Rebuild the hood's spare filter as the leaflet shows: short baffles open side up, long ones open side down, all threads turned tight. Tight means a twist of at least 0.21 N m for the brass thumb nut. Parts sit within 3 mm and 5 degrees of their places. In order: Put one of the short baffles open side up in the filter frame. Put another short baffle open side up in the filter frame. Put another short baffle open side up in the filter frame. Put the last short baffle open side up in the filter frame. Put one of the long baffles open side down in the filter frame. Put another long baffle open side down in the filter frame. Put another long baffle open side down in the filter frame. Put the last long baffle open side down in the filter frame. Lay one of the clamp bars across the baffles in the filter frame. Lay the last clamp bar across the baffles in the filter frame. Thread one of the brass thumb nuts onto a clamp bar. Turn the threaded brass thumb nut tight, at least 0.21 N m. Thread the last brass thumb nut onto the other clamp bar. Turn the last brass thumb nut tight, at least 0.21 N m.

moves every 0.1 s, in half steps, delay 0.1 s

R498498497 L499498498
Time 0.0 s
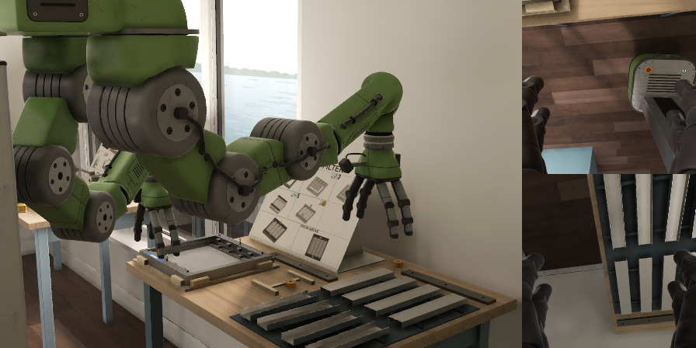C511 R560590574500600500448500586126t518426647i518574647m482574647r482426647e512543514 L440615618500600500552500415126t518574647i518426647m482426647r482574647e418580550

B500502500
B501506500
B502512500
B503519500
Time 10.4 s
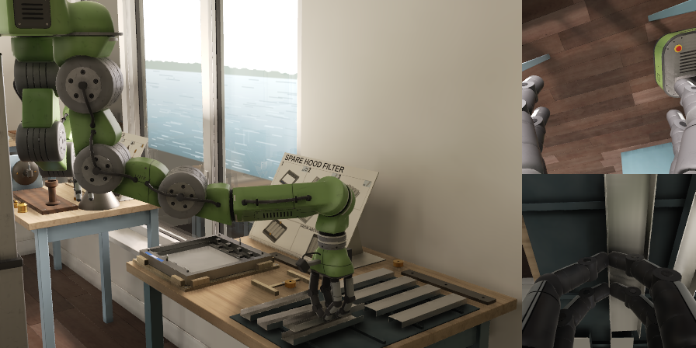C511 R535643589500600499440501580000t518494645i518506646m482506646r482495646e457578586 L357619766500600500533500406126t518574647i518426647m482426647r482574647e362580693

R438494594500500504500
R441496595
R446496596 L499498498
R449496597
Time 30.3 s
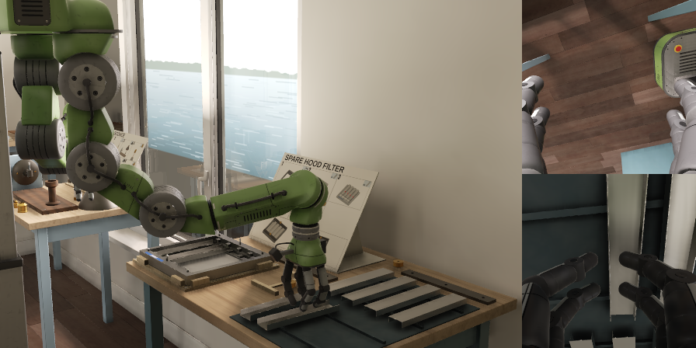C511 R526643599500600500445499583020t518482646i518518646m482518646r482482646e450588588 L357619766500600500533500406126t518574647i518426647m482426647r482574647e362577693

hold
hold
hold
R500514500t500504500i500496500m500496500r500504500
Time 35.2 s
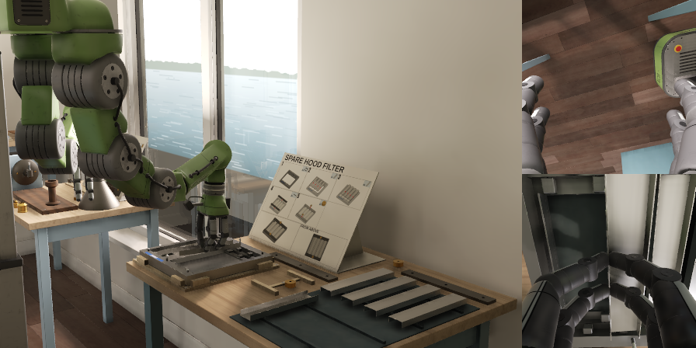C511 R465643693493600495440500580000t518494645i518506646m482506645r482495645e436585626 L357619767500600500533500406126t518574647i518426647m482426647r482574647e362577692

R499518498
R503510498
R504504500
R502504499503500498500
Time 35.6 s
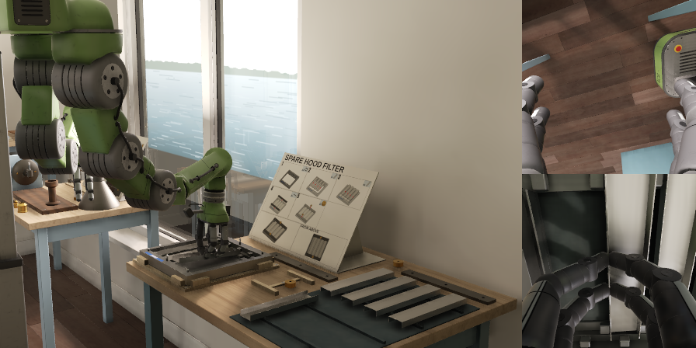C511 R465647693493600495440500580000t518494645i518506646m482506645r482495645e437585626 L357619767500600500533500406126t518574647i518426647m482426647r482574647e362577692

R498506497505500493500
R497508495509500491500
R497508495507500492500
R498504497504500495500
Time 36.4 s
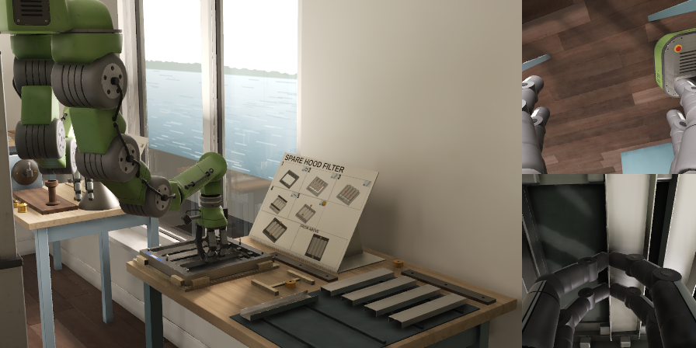C511 R465649693499600500440500580000t518495645i518506646m482506645r482495645e434588623 L357619767500600500533500406126t518574647i518426647m482426647r482574647e362577692

R498502497t500501500i500499500m500499500r500501500
R498500497t500499500i500501500m500501500r500499500
R499496498t500499500i500502500m500502500r500499500
R499496498t500498499i500502499r500499499
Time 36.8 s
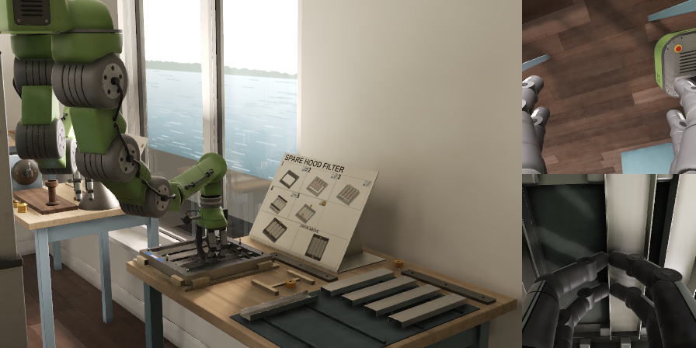C511 R465649693499600500440500580000t518492646i518508647m482508646r482492646e434588622 L357619767500600500533500406126t518574647i518426647m482426647r482574647e362577692

R499494498t500498499i500502499m500502499r500498499
R501492497t500491500i500509500m500509500r500490500
R501488497t500491501r500490501
R499480498
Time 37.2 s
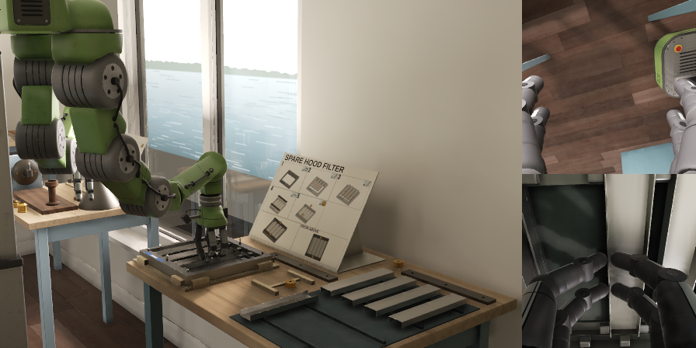C511 R465648693499600500440499580010t518487645i518513646m482513646r482488645e434588622 L357619767500600500533500406126t518574647i518426647m482426647r482574647e362577692

R501472493
R511474475i500502500
R527482453
R543490430t500499500
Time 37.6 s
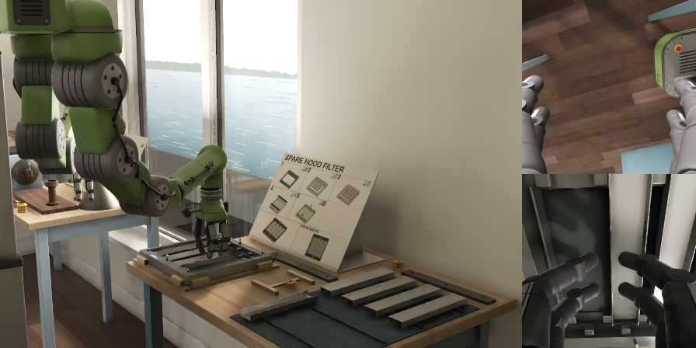C511 R467643690499600500439499580020t518482646i518518646m482518646r482482646e434588619 L357619767500600500533500406126t518574647i518426647m482426647r482574647e362577692

R553496414
R557500404
R557500404
R557500404
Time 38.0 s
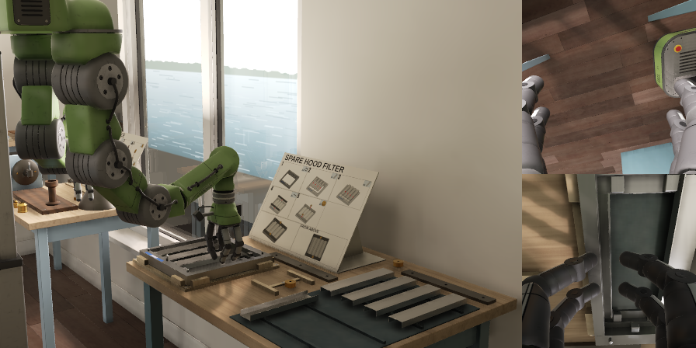C511 R478642672499600501440499580021t518481646i518519646m482518646r482482646e435592608 L357619767500600500533500406126t518574647i518426647m482426647r482574647e362577692

R558498406
R558498406
R558500406
R558500406
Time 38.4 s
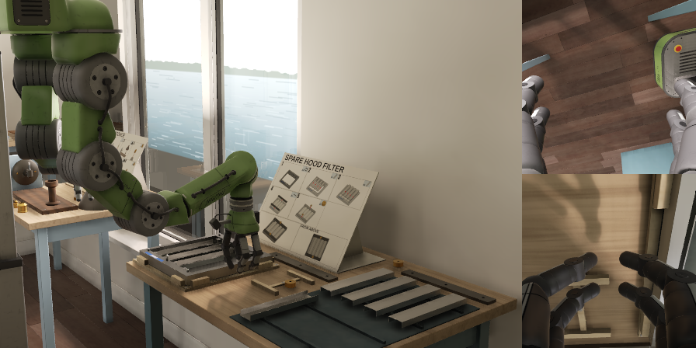C511 R491642652499600501440499580021t518481646i518519646m482518646r482482646e436593599 L357619767500600500533500406126t518574647i518426647m482426647r482574647e362577693

R557500404
R558498403e510490476 Le500502500
R557500404499500498500
R558500406
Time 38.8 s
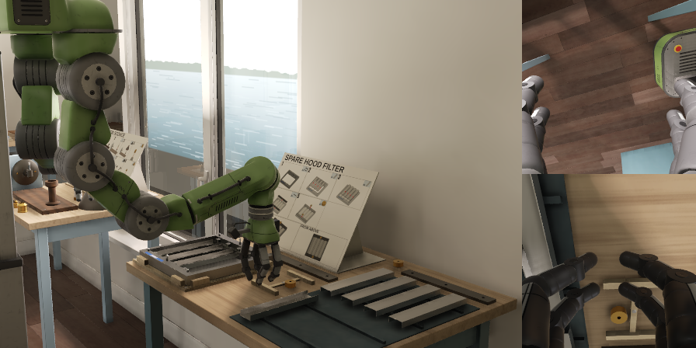C511 R503642632499600501439499580021t518481646i518519646m482518646r482482646e438591594 L357619767500600500533500406126t518574647i518426647m482426647r482574647e362578693

R555500410
R544502427
R531504448
R515502473
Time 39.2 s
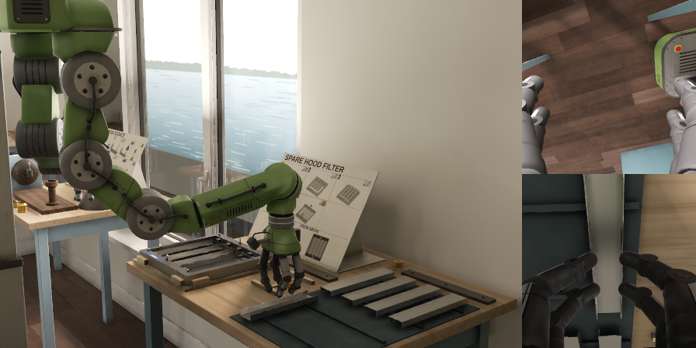C511 R514643615499600501439499580021t518481646i518519646m482518646r482482646e442590591 L357619766500600500533500406126t518574647i518426647m482426647r482574647e362578693

R504500491
hold
hold
hold
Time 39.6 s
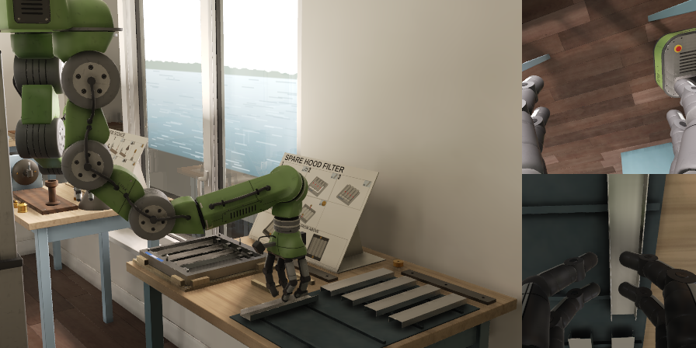C511 R515643613499600500439499580021t518481646i518519646m482518646r482482646e442590591 L357619767500600500533500406126t518574647i518426647m482426647r482574647e362578693

hold
R497516499499500498500t500504500i500496500m500496500r500504500
R497530499
R497532499t500504500i500496500r500504500
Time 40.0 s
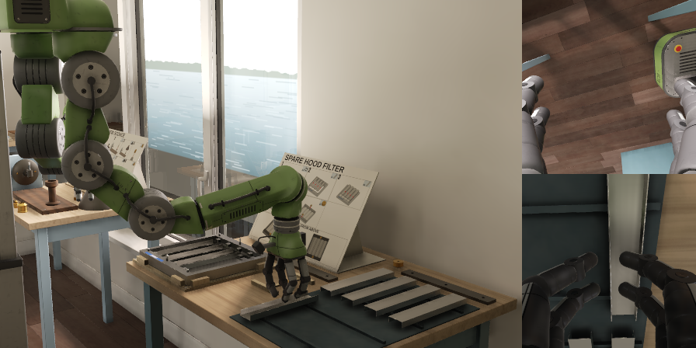C511 R515646613500600500439500580018t518483646i518517646m482516646r482483646e442591590 L357619767500600500533500406126t518574647i518426647m482426647r482574647e362578693

R500524500t500504500i500496500m500496500r500504500
R500516500t500504500i500496500m500496500r500504500
R499510498t500504500i500496500m500496500r500504500
Rt500504500i500495500m500496500r500504500
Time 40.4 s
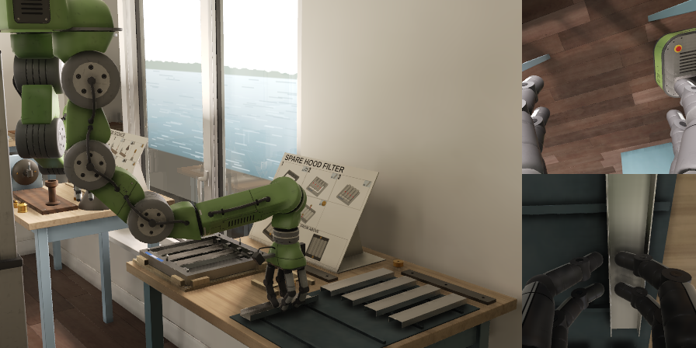C511 R515650613500600500439500580009t518488646i518513646m482512646r482488646e442592590 L357619767500600500533500406126t518574647i518426647m482426647r482574647e362578693

Rt500504500i500496500m500496500r500504500
Rt500504500i500496500m500496500r500504500
Rt500504500i500495500m500496500r500504500
Rt500502500m500501500r500504500
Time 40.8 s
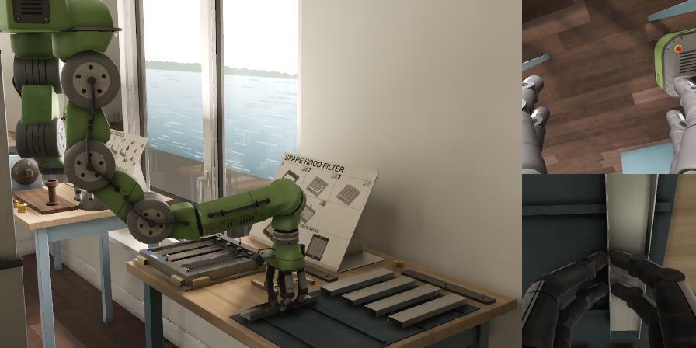C511 R515650613500600500439500580000t518493647i518508647m482508647r482492647e442592590 L357619767500600500533500406126t518574647i518426647m482426647r482574647e362578693

Rt500508496i500488494m500488494r500512494
Rt500517491i500476486m500475486r500524486
R499500498t500523485i500467477m500466478r500532478
R499494498t500522486i500468479m500468479
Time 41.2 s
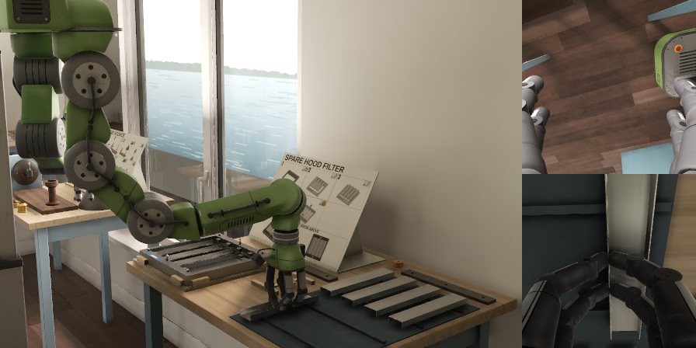C511 R515651613500600500440500580000t518494646i518506646m482506646r482494646e442592590 L357619767500600500533500406126t518574647i518426647m482426647r482574647e362578693

R497472499m500469480
R495452503t500521487r500530480
R484450525500500500500
R468460550498500501500
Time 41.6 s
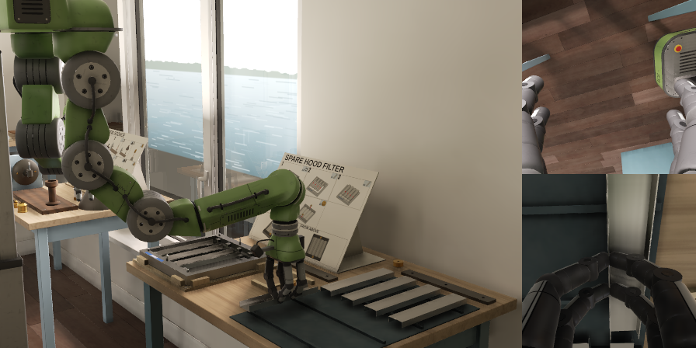C511 R514643615500600500439500580000t518495645i518506646m482506645r482495645e441591591 L357619766500600500533500406126t518574647i518426647m482426647r482574647e362578693

R456476573497500502500
R449490586497500502500
R446498587497500502500
R446498587497500502500
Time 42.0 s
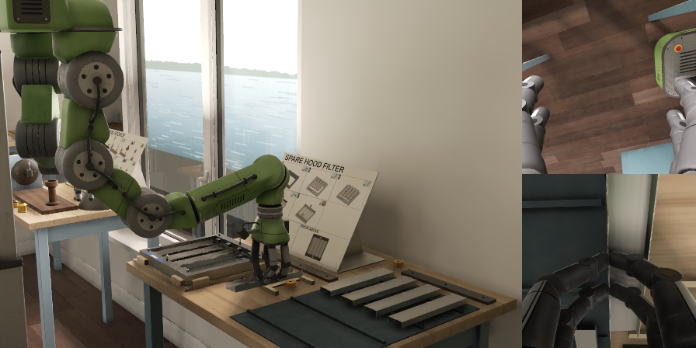C511 R503640633500600496440503580000t518495645i518506646m482506645r482495645e438591596 L357619767500600500533500406126t518574647i518426647m482426647r482574647e362578693

R446498587497500502500
R446496587497500502500
R446496587498500501500
R446498587498500501500
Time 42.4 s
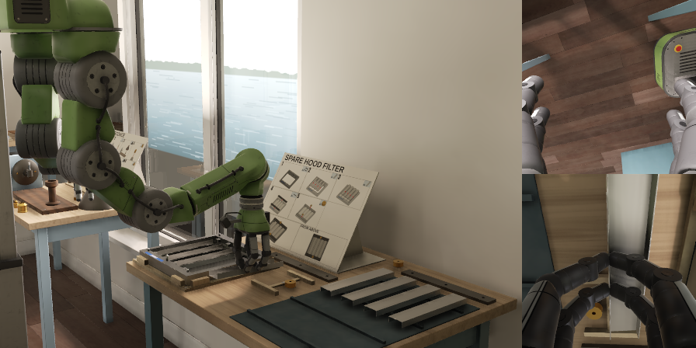C511 R492640652499600493440506580000t518495645i518506646m482506645r482495645e437590603 L357619767500600500533500406126t518574647i518426647m482426647r482574647e362578693

R446498587498498501500
R446496587498498501500
R446496585497500502500
R449496581
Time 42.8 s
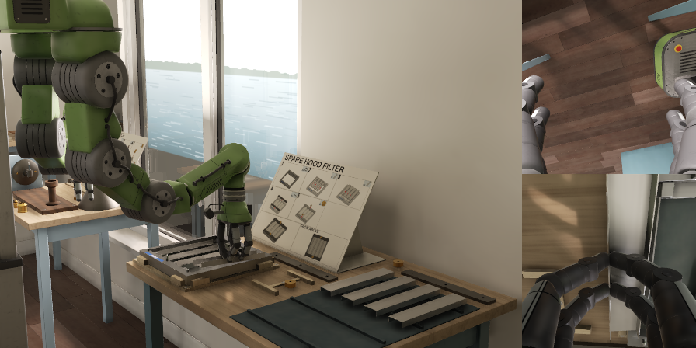C511 R480640671499599489439508579000t518495645i518506646m482506645r482495645e438587614 L357619767500600500533500406126t518574647i518426647m482426647r482574647e362578693

R458500565501500502500
R471504543501500502500
R487502521
R496498505
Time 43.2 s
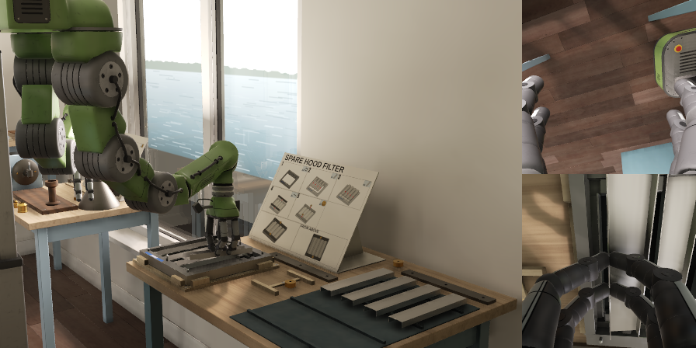C511 R473640682498599488439509579000t518495645i518506646m482506645r482495645e438585622 L357619767500600500533500406126t518574647i518426647m482426647r482574647e362578692

hold
hold
hold
hold
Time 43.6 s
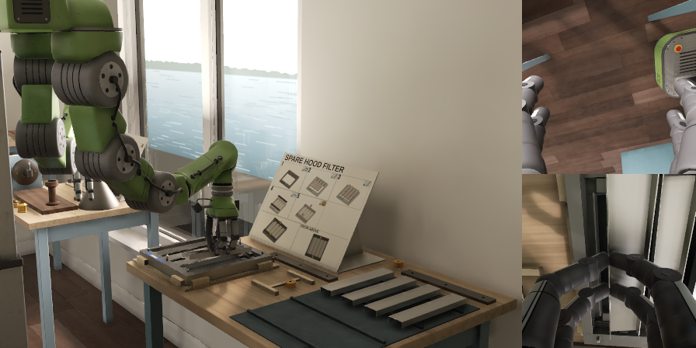C511 R473640682498599489439508579000t518495645i518506646m482506645r482495645e438585621 L357619767500600500533500406126t518574647i518426647m482426647r482574647e362578692

R501512497
R501524497500498500500
R501524497
R499516498
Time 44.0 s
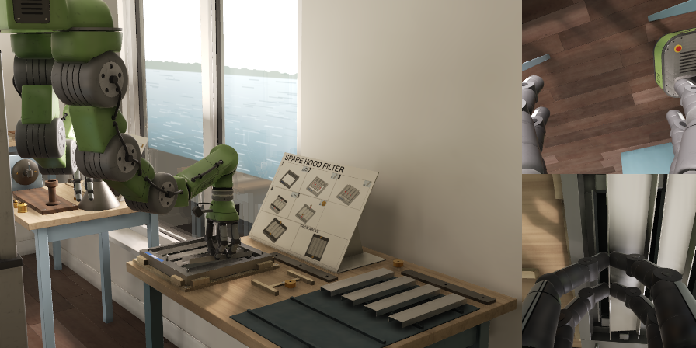C511 R473644682498599488438508578000t518495645i518506646m482506645r482495645e438586622 L357619767500600500533500406126t518574647i518426647m482426647r482574647e362578692

R502510499
R503504501502500499500
R502504499504500495500
R498506497507500492500
